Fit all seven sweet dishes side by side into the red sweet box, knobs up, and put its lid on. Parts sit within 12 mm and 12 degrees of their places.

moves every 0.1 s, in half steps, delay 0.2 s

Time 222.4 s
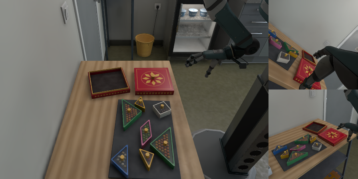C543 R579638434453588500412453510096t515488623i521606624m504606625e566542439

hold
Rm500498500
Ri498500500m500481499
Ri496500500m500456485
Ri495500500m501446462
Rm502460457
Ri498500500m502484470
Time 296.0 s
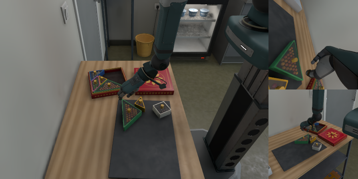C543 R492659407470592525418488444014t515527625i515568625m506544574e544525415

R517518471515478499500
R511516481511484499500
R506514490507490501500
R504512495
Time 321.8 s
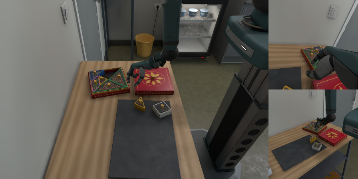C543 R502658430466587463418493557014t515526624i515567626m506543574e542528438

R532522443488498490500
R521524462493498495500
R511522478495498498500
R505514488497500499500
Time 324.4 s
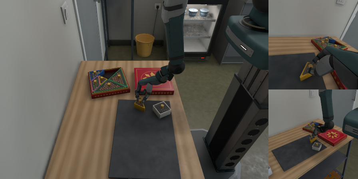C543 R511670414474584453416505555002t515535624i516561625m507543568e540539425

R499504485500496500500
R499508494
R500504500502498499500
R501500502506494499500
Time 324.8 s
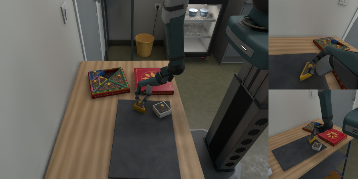C543 R511670411475584452415505553002t515535624i516561625m507544565e540538423

R501500502510490497500
R498498501514486497500
R499498503521480496500
R501498502523476497500
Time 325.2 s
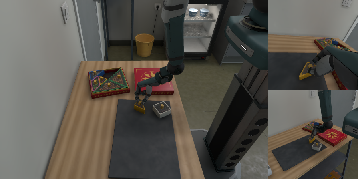C543 R511670412478587455413503549002t516535624i516561625m507543565e540538423

R501498502525474496500
R499498503525472496500
R499498503524472494500
R499498503522472495500
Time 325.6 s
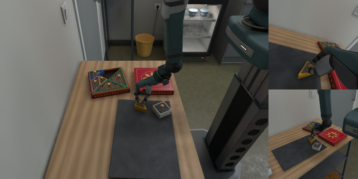C543 R511670413488594468405498532002t516535625i516561625m507543565e541535423

R499498503523472497500
R499500503523472497500
R499500503523472497500
R499500503522470500500
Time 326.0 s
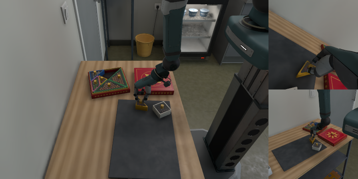C543 R511670414495598483401497512002t516535625i516561625m507543565e541532423

R499500503523470502500
R499500503521472503500
R499500503521472503500
R499500503521472503500
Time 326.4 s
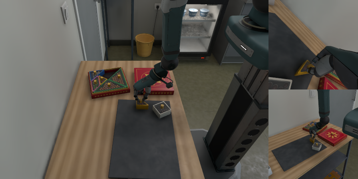C543 R511670415497600499401497490002t516535625i516561625m507543565e542530422

R499500503522470504500
R502500504522470507500
R502502504522472507500
R499502503520474508500
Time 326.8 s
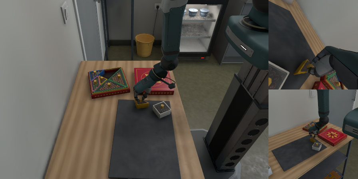C543 R511670416494599513404498471002t516535625i516561625m507543565e542530422

R499502503518476509500
R499500503514480506500
R501500502511486503500
R498500501506492504500
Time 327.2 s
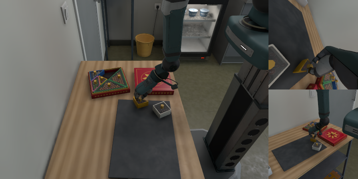C543 R511670417483595526413498451002t516535625i516561625m507543565e542531421

R500500500503496501500
hold
R500500500500500500500
hold
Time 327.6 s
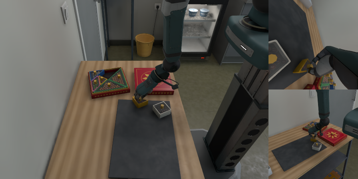C543 R510670418480593529416499446002t516535625i516561625m507543565e542531420

Rt500504499i500496499m500501499
Rt500501500i500498500m500501500
Rt500499500i500501500m500499500
Rt500497500i500503500m500499501
Rt500495500i500505500
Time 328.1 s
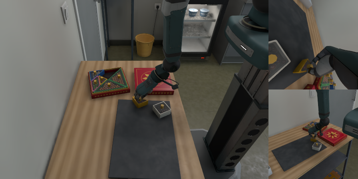C543 R510670417480593529416499447004t515534625i516561626m507544565e542531420

Rt500492500i500507500m500500504
Rt500495500i500504500m500500505
Rm499500506
Rm499500505
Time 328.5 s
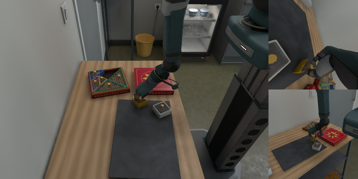C543 R510670418480593529416499447013t515528625i516567626m507543567e542531420

R501500502497502499500i499499500m500500502
R499498503495506498500m500501502
R498498501491512496500
R498496501487518496500
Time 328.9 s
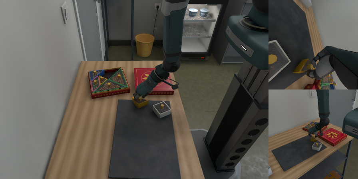C543 R510670418481594529415499448014t515526625i515568626m506543573e542531420

R497496504484522495500m500500501
R498496505480526492500
R496496505478530493500
R497496504478530493500
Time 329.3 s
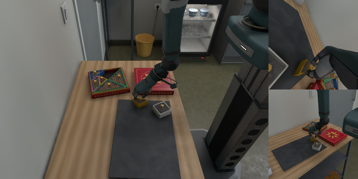C543 R510669418487597522409497458014t515526625i515567626m506544574e542530421

R500498504478530493500
R500500504478530496500
R498500505479530497500
R498500505479530497500
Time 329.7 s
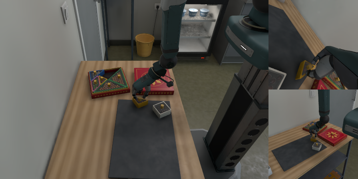C543 R510669418496600507402498482014t515526625i515567626m506543574e542529423

R501500506478530500500
R503500505478530500500
R503502505479530502500
R500502504479528504500
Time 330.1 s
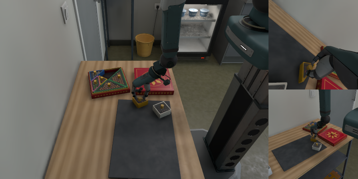C543 R510669418497600491400497505014t515526625i515567626m506543574e542529425

R500500504481524503500
R502500504486520503500
R502500504490514503500
R501500502494508501500
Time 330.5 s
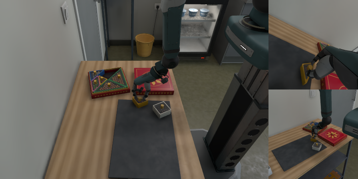C543 R510669419492597477403498524014t515526625i515567626m506543574e541531427

R500500500496504502500
hold
R500500500500500500500
hold
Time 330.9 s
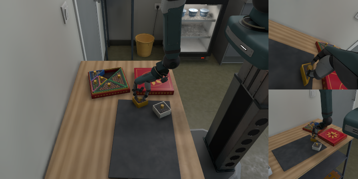C543 R510669419489596474405498530014t515526625i515567626m506543574e541532427

hold
R500502500502498499500
R499502498502496499500t500506500i500494500
R499504498502496499500
R499506498t500506500i501494500
Rt500506500i501494500
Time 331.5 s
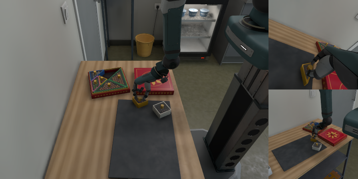C543 R510669419490596474404498529014t515527625i515567626m506543574e541532427

Rt500502499i501497499
Rt500506498i501494498m500500498
Rt501507498i501493498m500500497
Rm500500497
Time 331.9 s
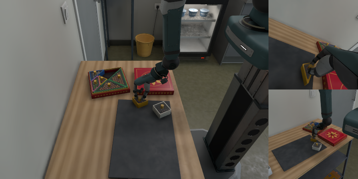C543 R510670418491596475404498528004t515533625i516560626m506543574e541533427

Rm500500497
Rt500507498m500500497
R500496500m500500497
R500492496500498500500
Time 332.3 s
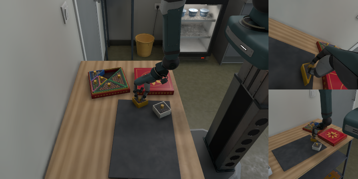C543 R510670418491596475404498528003t516534625i516559626m506544571e541533427

R498494487500496500500m500500497
R498500483500494500500
R500504487
R499506494t501506498m500501498
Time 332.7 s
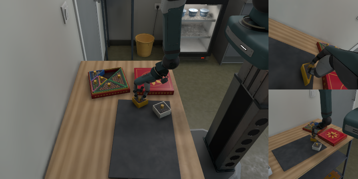C543 R510669417491596475404498527003t515534624i516560626m506544567e541532426

R500504500502498499500
R500502500504494500500
R500500500509490500500
R501498502513484498500
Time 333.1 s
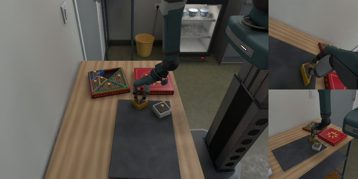C543 R510670416492597475403498525003t515534624i516559626m506545565e541533425

R501498502516480496500
R499500503521476496500
R499500503521472498500
R499498503522472500500
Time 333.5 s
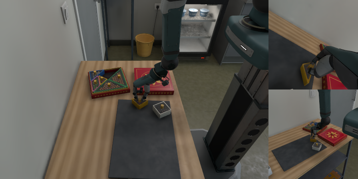C543 R510670416495598483401497514003t515534624i516559626m506545565e541531424

R499498503522472500500
R499500503521472501500
R499500503521472503500
R499500503522472504500
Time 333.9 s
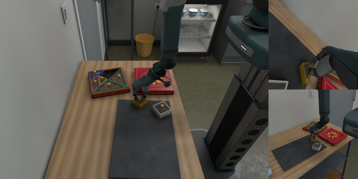C543 R510670417498600499400497493003t516534624i516559626m506545565e542530424

R500500504521472505500
R502502504522472507500
R501502502522472507500
R499502503520474508500
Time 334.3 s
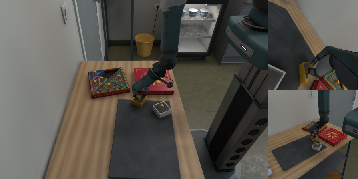C543 R509670419493599514404497472003t516534624i516559626m506545565e542530423

R499500503517478507500
R499500503514482506500
R501502502511488503500
R500502500505492502500
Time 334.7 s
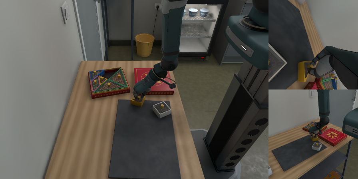C543 R509670419484595526411498454003t516534624i516559626m506545565e542531422

R500500500503496501500
hold
hold
Rt500505499i500495498
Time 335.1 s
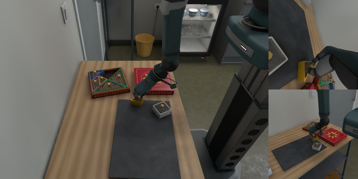C543 R509670420481593530415499448003t516534624i516559626m506545565e541532422

Rt500502500i500498500
Rt500499500i500501500
Rt500497500i500503500
Rt500495500i500505500
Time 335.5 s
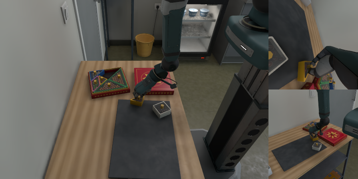C543 R509670420481593530415499448004t516533625i516560626m506545565e541532422

Rt500493500i500508500m500500502
Rt500496500i500505500m500499506
Rm500500505
Rm500501504
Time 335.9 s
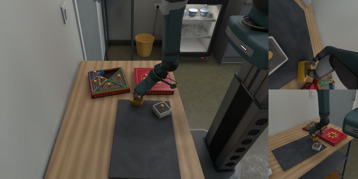C543 R509670420481593530415499448014t516527625i516567626m506545566e541532422

Ri499500500m500500502
Rm500500502
R500498500497502499500m500500502
R499498503495506498500
R499498503491512496500m500500502
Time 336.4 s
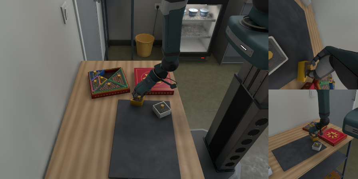C543 R509670420481593530415499448015t515526625i515568626m507544571e541532422

R499496503487518496500
R497496504483522493500m500499501
R497496504480526492500
R497496504478530493500
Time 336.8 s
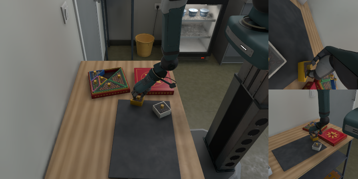C543 R509670420485596525410498456015t515526625i515568626m507544573e542531423

R497496504477530494500
R498498505478530496500
R498500505479530497500
R498500505479530497500
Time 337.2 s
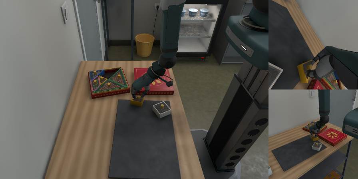C543 R509669420494599512403497476014t515526625i515568626m507544574e542529425

R500500504479530497500
R500500504478530500500
R501500506479530502500
R501500506479530502500
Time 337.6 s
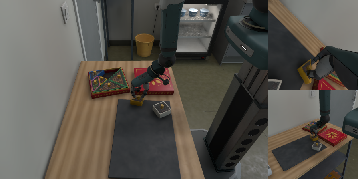C543 R509669420497600497400497498014t515526625i515568626m507544574e542529426

R503502505479528502500
R502502504481524503500
R502500504484520504500
R501500502490514503500
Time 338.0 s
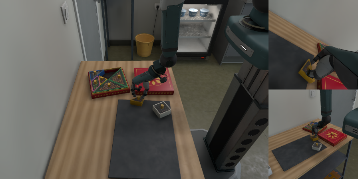C543 R509669421495598483402498518014t515526625i515568626m507544574e541531428

R501500502495508503500
hold
hold
R500500500500500500500
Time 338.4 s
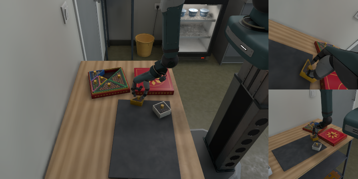C543 R509669421489596474405498531014t515526625i515568626m507544574e541532429

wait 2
R500500500502498499500
R500502500
R500502500504496498500
R502502499504494500500t500505500i501493500
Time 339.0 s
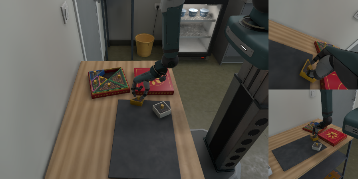C543 R509669421489596474405498531014t515526625i515568626m507544574e541532429

R499502498504494500500
R500506500t500505500i501493500
R500504500t499505500i500494500
Rt499505500
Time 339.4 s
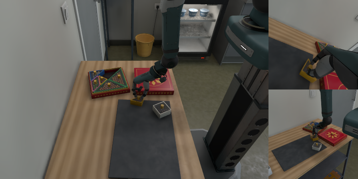C543 R509670421491597477404497527007t516530625i516562626m507544574e541532428

Rt500501500i500497499
Rt501504498i501493497m500500499
Rt501506498i502492497m500500497
Rt500508498i501492498
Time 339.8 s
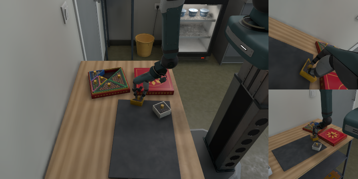C543 R509670421491597477404497527004t515533625i515559626m507544574e541532428

Rm500500497
R499496498t501508498m500500497
R500492496m500500497
R500494487500498500500
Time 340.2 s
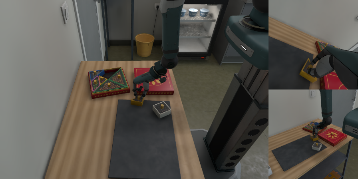C543 R509670421491597477404497527003t515533625i516558626m507544570e541533428

R499500480500496500500m500500497
R497504486500496500500
R500506496
R500504500502498499500m500501498
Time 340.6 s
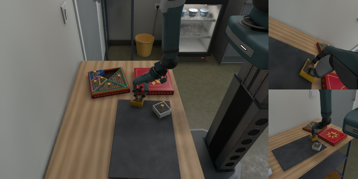C543 R509669418491597477403497526003t515533625i516558626m507544567e541532427

R500500500504494500500
R500498500511488499500
R499500503514482497500
R499500503519478497500
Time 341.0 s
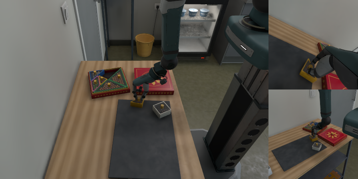C543 R509670418492597479402497522004t515533625i516558626m507545565e541532426

R499500503521474496500
R499498503523470497500
R499498503522470500500
R499500503523470502500
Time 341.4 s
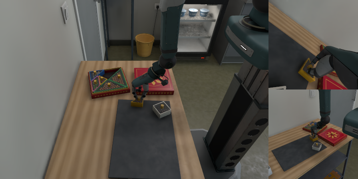C543 R509670419497600492400498504004t516533625i516558626m507545565e541531426

R499500503521472503500
R499500503520474503500
R501500502515478503500
R501502502512486501500
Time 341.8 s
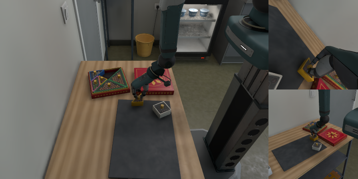C543 R508670420496600508402497483004t516533625i516558626m507545565e542530425

R501502502507492501500
hold
hold
R500500500500500500500
